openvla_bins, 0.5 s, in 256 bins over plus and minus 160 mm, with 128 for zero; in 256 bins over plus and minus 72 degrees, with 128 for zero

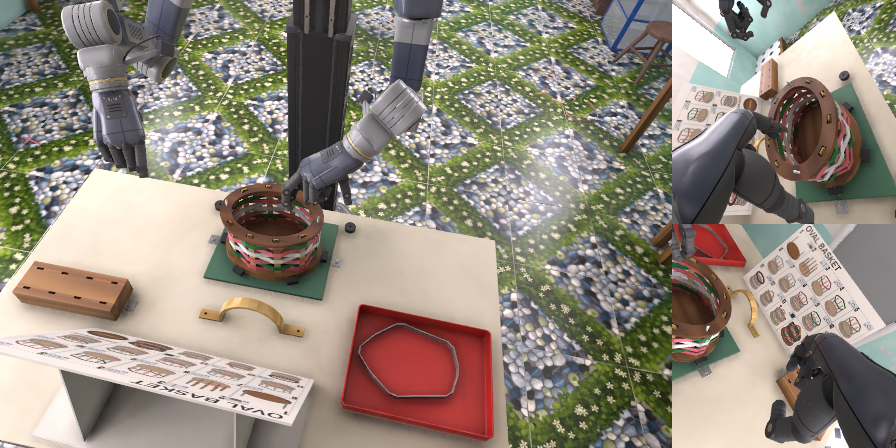R -352 -108 826, -7 63 77, 35 74 -58, 24, tips 16 20 107, 17 74 108, 6 43 74, -10 40 66, -21 39 59. L -34 -44 859, -10 72 69, 98 -4 17, 96, tips 16 11 123, 22 -103 125, 6 -102 126, -10 -40 66, -22 -39 59. Base. Camera 813, 7 -63 -77

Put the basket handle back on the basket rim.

128 128 128 128 128 128 64 128 128 128 128 128 128 128 128 128 128 128 128 128 128 128 120 135 121 130 122 122 205 128 114 130 128 138 130 128 138 128 128 128 128 128 128 128 128 128 128
